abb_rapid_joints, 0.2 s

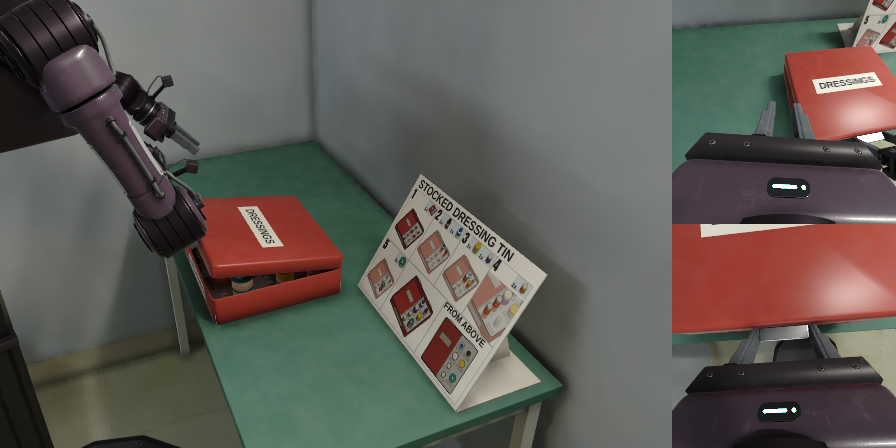R joints 19 16 -78 97 -3 -86 95, 337 35 146, 35 -10 -93, -27 -96 0, 70. L joints -19 42 -1 118 -39 -30 45, 464 220 263, 62 -34 -71, -48 -87 0, 24. Torso joints 944. Base. Camera -151 -1089 868, 54 67 -51, 78 -63 0
T_ROB_R: MoveAbsJ [18.8,16.3,-77.8,97.2,-2.5,-86.3,95.3], vmax, fine, tool0;
T_ROB_R: g_MoveTo 69.7;
T_ROB_L: MoveAbsJ [-19.1,41.7,-1.0,117.9,-39.5,-29.6,45.3], vmax, fine, tool0;
T_ROB_L: g_MoveTo 23.9;
Set_torso [944.4];
Set_base [0.0,0.0,0.0];

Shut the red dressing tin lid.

T_ROB_R: MoveAbsJ [17.7,15.5,-77.3,94.3,-2.5,-84.4,94.7], vmax, fine, tool0;
T_ROB_R: g_MoveTo 59.9;
Set_base [-0.1,0.1,0.0];
